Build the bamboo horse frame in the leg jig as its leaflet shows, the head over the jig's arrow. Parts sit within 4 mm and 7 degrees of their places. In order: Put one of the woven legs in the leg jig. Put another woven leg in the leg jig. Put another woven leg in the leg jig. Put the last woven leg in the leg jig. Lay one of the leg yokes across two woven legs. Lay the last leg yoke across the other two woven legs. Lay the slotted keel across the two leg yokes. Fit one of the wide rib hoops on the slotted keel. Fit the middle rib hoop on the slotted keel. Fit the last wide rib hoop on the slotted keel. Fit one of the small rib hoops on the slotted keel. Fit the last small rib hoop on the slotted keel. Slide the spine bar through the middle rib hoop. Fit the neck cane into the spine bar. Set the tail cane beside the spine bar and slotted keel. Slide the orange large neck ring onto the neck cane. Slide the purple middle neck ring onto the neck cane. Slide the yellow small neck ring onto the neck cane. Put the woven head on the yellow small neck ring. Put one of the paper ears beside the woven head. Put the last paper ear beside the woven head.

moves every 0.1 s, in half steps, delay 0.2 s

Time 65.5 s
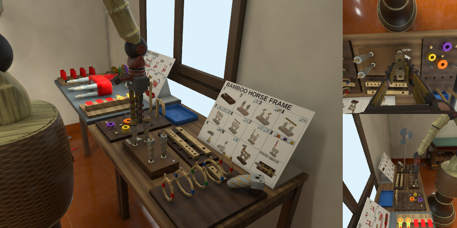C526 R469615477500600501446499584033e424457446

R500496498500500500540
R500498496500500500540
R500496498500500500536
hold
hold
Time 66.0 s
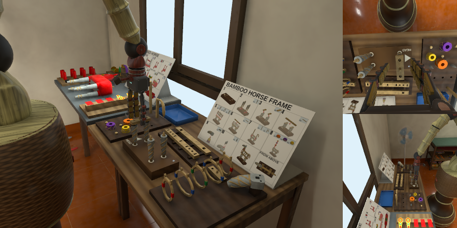C526 R469615477500600501446500584076e424457446

hold
hold
hold
R500486496
R500468496
R506454495
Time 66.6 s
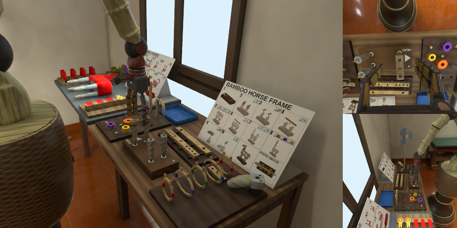C526 R469615477500600500446500584094e423456446

R511450491
R534460476
R562474459
R585488447500504502500
R592498440
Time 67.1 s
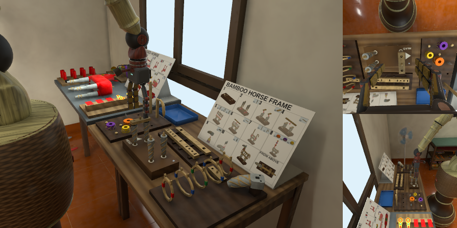C526 R473605474500600501446499584094e421452440

R594502440500504500500
R594504440500504498500
R592508440498506498500
R592510440498506496500
R594510440
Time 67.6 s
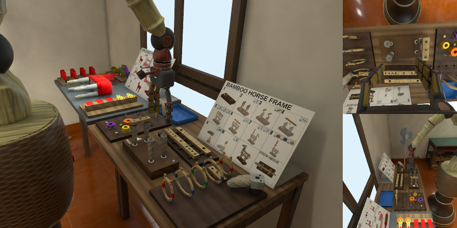C526 R497606460499600501449498586094e435458435

R594508440500504498500
R594512440500506498500
R592516442498506498500
R590524442498504498500
R589534444498504498500
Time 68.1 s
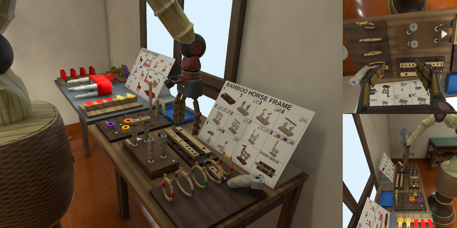C526 R521609445499600501453498588094e450467428

R579548449500504496500
R566562459500504496500
R547566469
R528566483
R513552493
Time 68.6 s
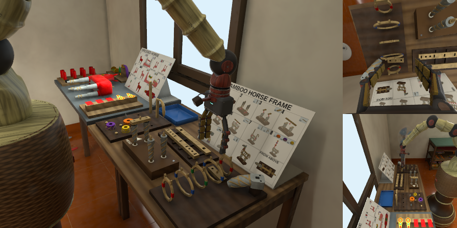C526 R542621432499600501456499590094e465483423

R502536500
R498516500
R494508501
hold
hold
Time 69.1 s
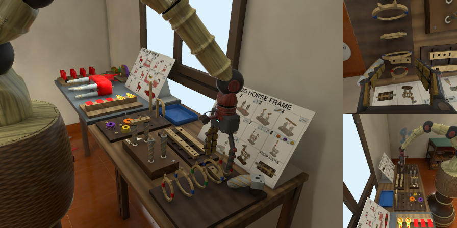C526 R545632430500600500456499590094e469490422

hold
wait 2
R496494502
R496492504
hold
R496496502
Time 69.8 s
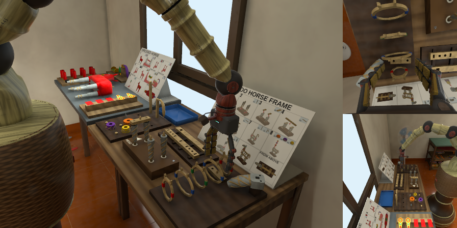C526 R545632430500600500456500590094e468490423

hold
hold
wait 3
R498516502
R496536502
R494550503
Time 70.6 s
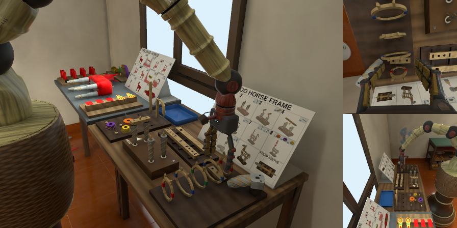C526 R544632431500600500456500590094e469490423

R498546502
R498536502
R496526502
R494516503
R494512503
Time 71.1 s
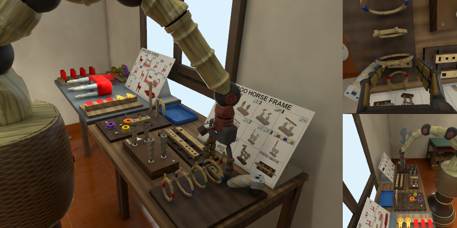C526 R544643431500600500456500590094e472498424

R496506502
hold
hold
hold
R498496500500500500460
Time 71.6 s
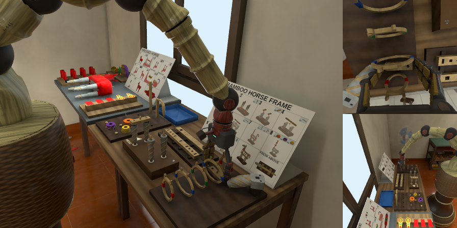C526 R544646432500600500456500590094e473499424

R498496500500500500460
R498496500500500500460
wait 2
R498496500500500500460
R498496500500500500460
R498496500500500500490
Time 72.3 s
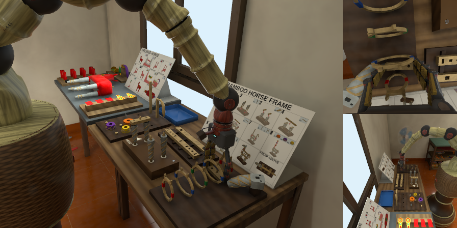C526 R544646432500600500456499590084e473499424

R498496500500500500490
R498496500500500500490
hold
hold
R496490500
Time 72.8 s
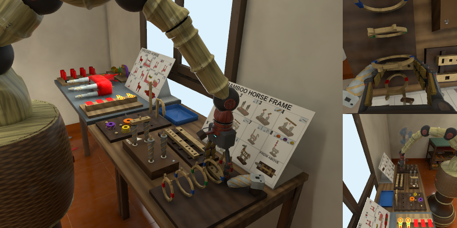C526 R544646432500600500456499590083e473500424

R496478500
R498458500
R498436500
R494414503
R486396505
R475396509498494500500
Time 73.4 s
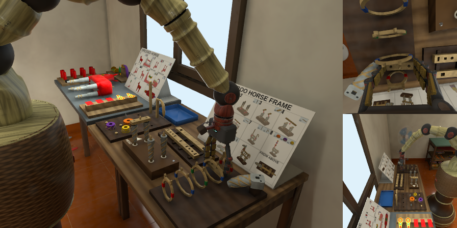C526 R544637432500600501456500590083e469491423

R467406510498482500500
R463428512500470502500
R467448511500464502500
R469464511500460502500
R467470511500460502500
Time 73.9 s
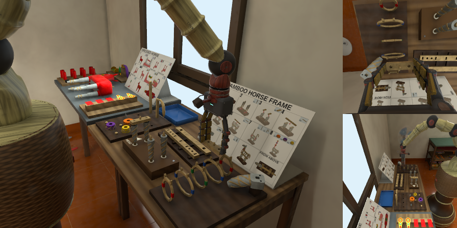C526 R537615434500600500443500582083e458475424

R465472512500460500500
R461476510500460500500
R459478510500460500500
R459482512500462500500
R457486513500462502500
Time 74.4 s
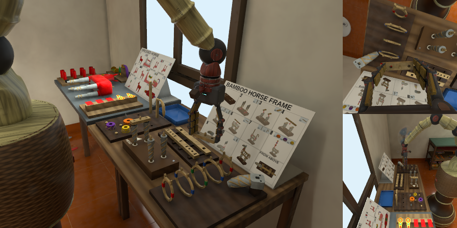C526 R529609436500600500418500557083e451468425

R457488515500460502500
R459490512500460500500
R457492513500462500500
R457494513502462500500
R457494513502460502500
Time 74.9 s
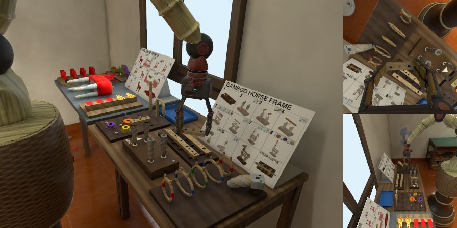C526 R519607439500600500403501526083e445463426

R457496513500460502500
R457496513500460500500
R455498513500462500500
R457496513500462500500
R457496513500462502500
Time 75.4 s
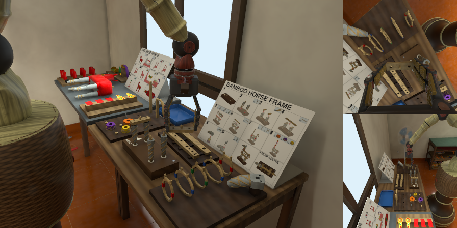C526 R509606443500600500400500491083e439459428

R457496513500460502500
R457498513502462500500
R455500513502464500500
R453500513500470500500
R451504513500476500500
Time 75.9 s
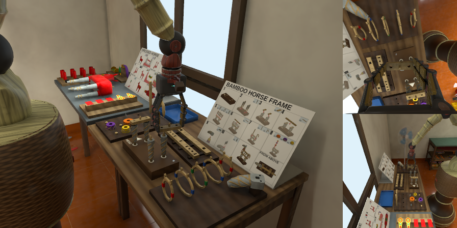C526 R499606446500600500409500459083e433456429

R459510510500486502500
R475516507
R492512501
R498506498
hold
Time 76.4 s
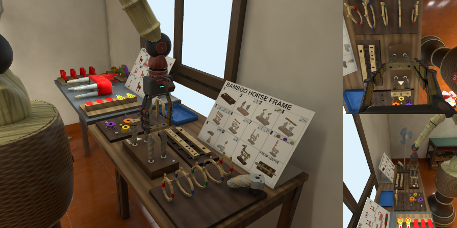C526 R489609449499600500416499446083e431456431

R498496498500498498500
hold
hold
hold
hold
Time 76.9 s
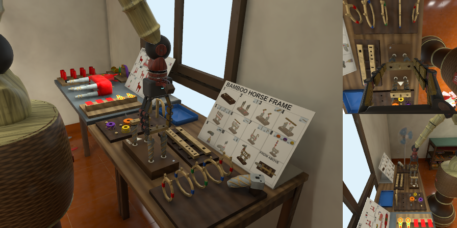C526 R490610449500600500416500445083e431456431

R500498498
hold
R500498498
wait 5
R498500498
R500504498498500500500
R500508500
R500510500
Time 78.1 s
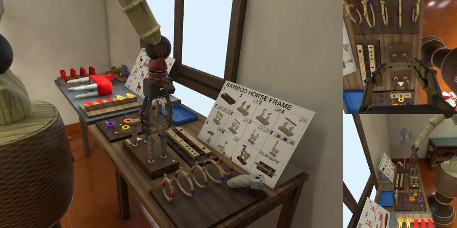C526 R490611449500600500416500445083e432456431

R498510498
R498510498
R498508498
R498510498
R498510498
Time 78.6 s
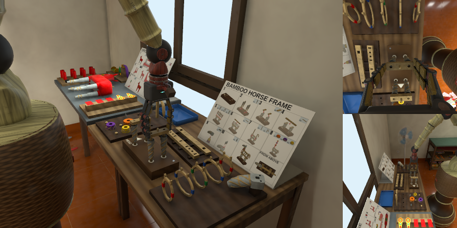C526 R490614449500600499416499445083e434458432

R498510500
R498504500
R498496498
hold
hold
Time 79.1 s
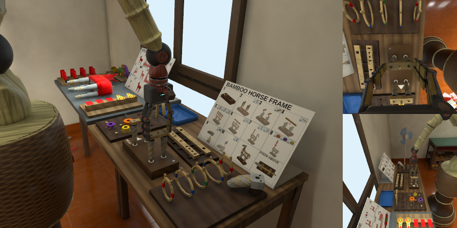C526 R490615449500600499416499445083e435459432

hold
hold
hold
R498498500500500500510
hold
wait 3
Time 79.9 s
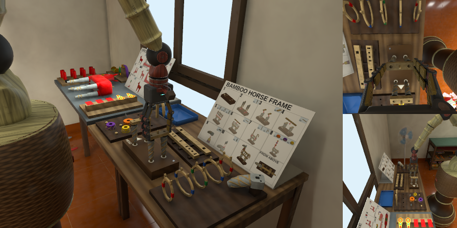C526 R490615449500600499416499445083e435459432

hold
R498496498
hold
R498494498
R498478498
R500458500
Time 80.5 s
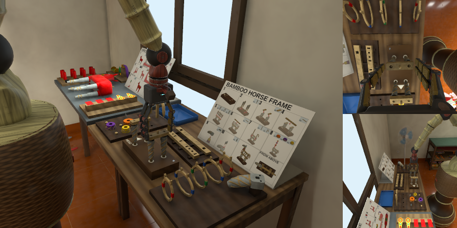C526 R490615449499600499416499445093e435459432

R505448510
R514454523
R533472549500502500500
R552492573500504500500
R564512590500504500500
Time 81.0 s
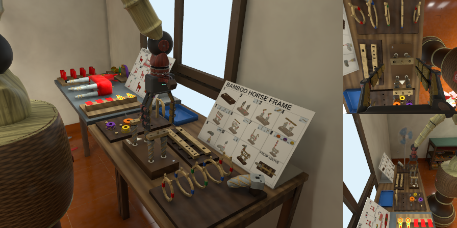C526 R493606453500600499416499446093e431456433

R564524592502504500500
R557542587502506500500
R552558577502506498500
R540580560502506498500
R531592543504504498500
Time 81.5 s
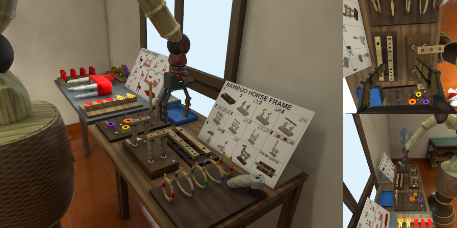C526 R509614475499600498414498450093e444469446

R519590524
R509576511
R500554502
R498536498
R498516498
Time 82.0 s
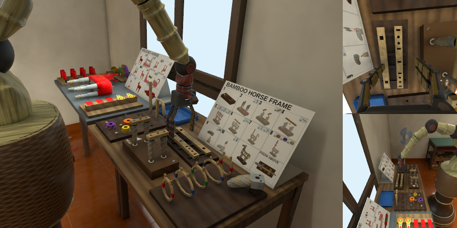C526 R514635482499600499413499451093e454484453

R500504498
hold
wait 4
R498496498500502500460
R498496498500502500460
R500496498500500500460
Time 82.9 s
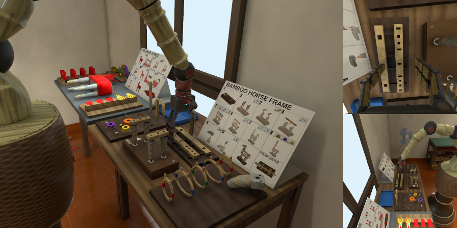C526 R514637482500600500413500452093e455486453

R500498498
hold
R498498498500500500460
R498496498500500500460
R498496498500500500460
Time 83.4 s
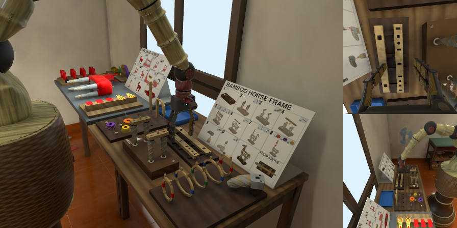C526 R514637482500600500413500452078e455486453

hold
hold
hold
hold
hold
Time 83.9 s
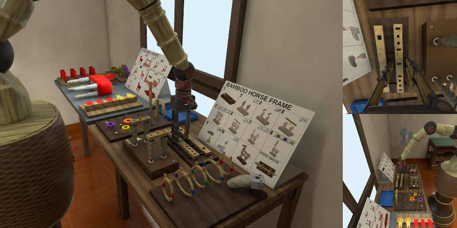C526 R514637482500600500413500452038e455486453

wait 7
R500504498
R500518500
R500528498
R500524498
R500514498
hold
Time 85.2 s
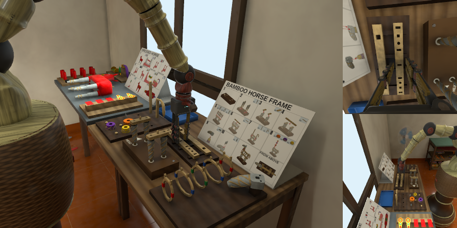C526 R514642482499600500413499452038e457490454

hold
hold
hold
R500498498500502500463
hold
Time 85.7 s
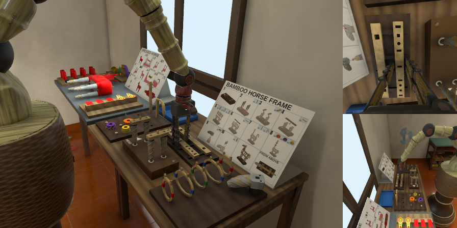C526 R514643482500600500413500452038e457490454

hold
hold
hold
hold
hold
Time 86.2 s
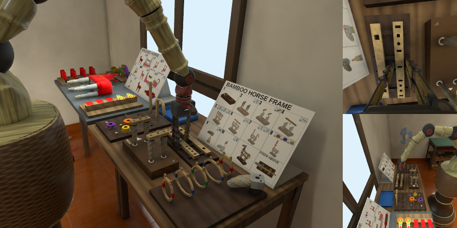C526 R514643482500600500412499452031e457490454

hold
hold
hold
hold
hold
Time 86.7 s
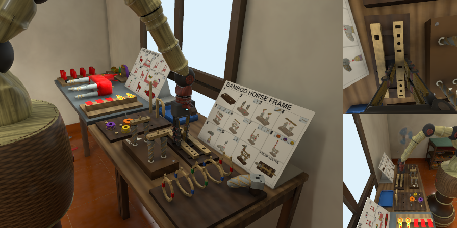C526 R514643482499600500412499452025e457490454

R498494498
R498478498
R498456498
R493428495
R485408492500498500500
R474398485
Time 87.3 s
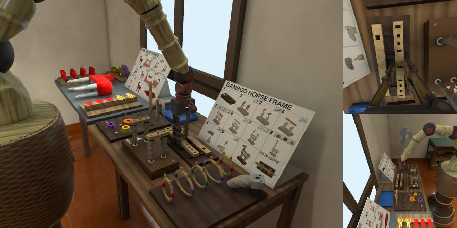C526 R514638482500600500412500452025e454485453

R461400478500496500500
R446412467500494502500
R434424461500494502500
R423438454498494502500
R418450450498494502500
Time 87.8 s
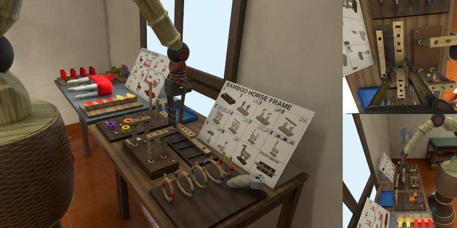C526 R505615477501600501414501449025e440465445

R418460450498494502500
R425470454
R438480462500498502500
R451492471
R472504483
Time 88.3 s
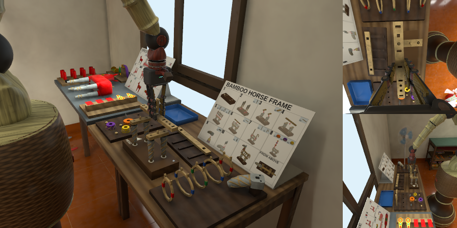C526 R486605466501600500416501446025e425453437

R487512491
hold
R498502498
hold
hold
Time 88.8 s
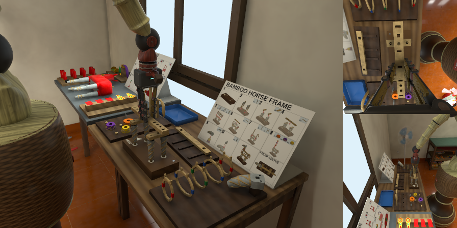C526 R481606463500600500416500446025e424453436

hold
hold
hold
hold
R500498498
R500502496498500500500
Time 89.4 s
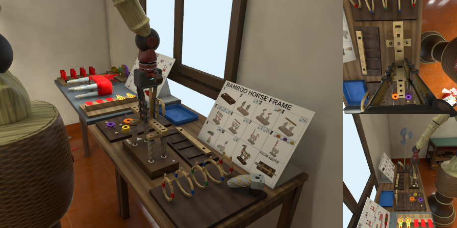C526 R480606463500600500416500446025e424453436

R500508496
R500510498
R500510498
R500508498
R498508498
R498508498
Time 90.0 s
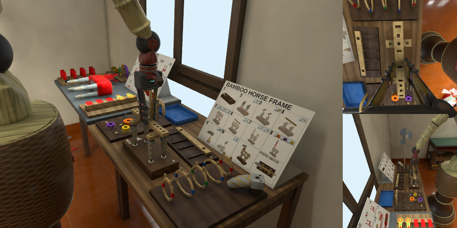C526 R481609463500600499416499446025e426455437

R498510498
R500510498
R500508498
hold
hold
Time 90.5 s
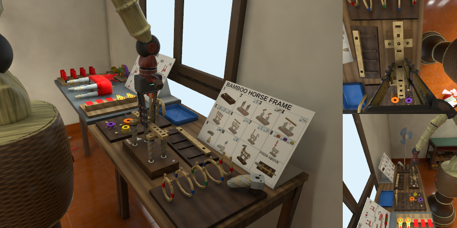C526 R481612463500600499416500446025e428456438

R498496498
hold
hold
hold
hold
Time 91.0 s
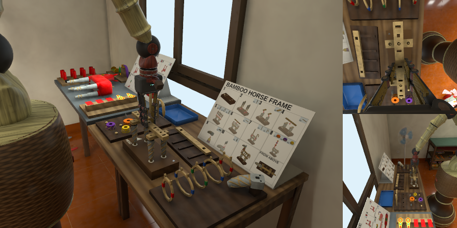C526 R481612463500600499416499446025e428456438

hold
hold
R498498498500500500510
hold
hold
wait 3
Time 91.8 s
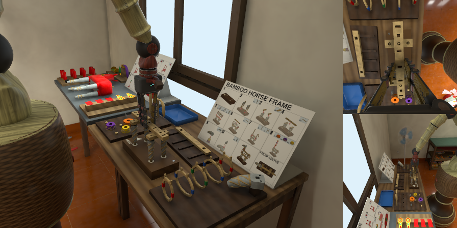C526 R481612463500600499416499446035e427456438

R500488496
R500472496
R507460485
R517460468
R532468442
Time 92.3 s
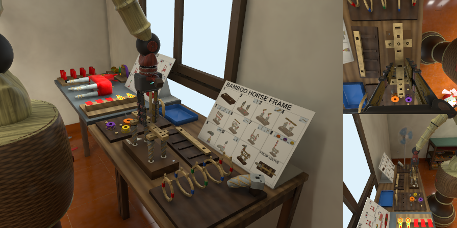C526 R481608462500600499416500446035e425454437

R548480421
R556490406
R556496402500502500500
R554502402500502500500
R556504402
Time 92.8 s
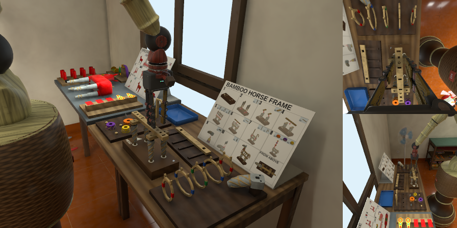C526 R492604443499600500416500446035e429453427

R554510402
R554516404500502498500
R551526410
R548538417
R539548432
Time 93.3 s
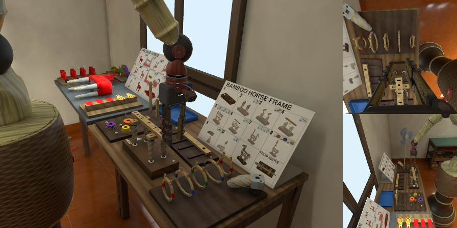C526 R506607419499600501415500447035e439459416

R525556453
R513550474
R503536492
R500518498
hold
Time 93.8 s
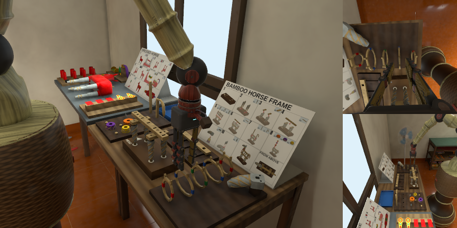C526 R513620408499600501415500447035e449468410

hold
R498498500
hold
hold
hold
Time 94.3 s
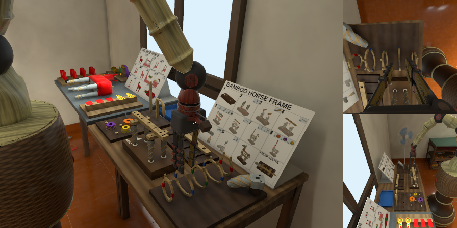C526 R513621408500600501415500447035e449468410

R496496502
hold
hold
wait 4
R498510500500500500487
R498524500
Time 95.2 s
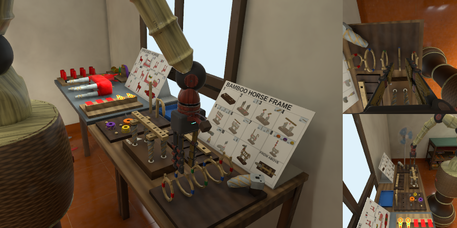C526 R513621408500600500415500447035e449468411

R498536500
R500534500
R498528500
R498516500
hold
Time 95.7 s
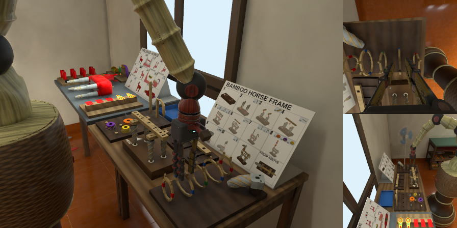C526 R513629408499600501415500447028e454474410

R496500500
R498496500
hold
hold
R498496500500500500478
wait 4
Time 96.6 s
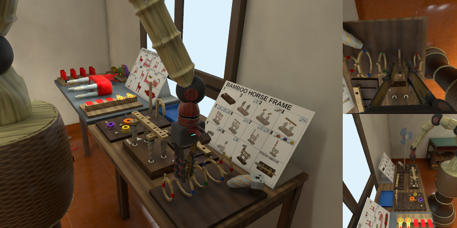C526 R513630408500600501415500447022e454475410

hold
hold
hold
hold
hold
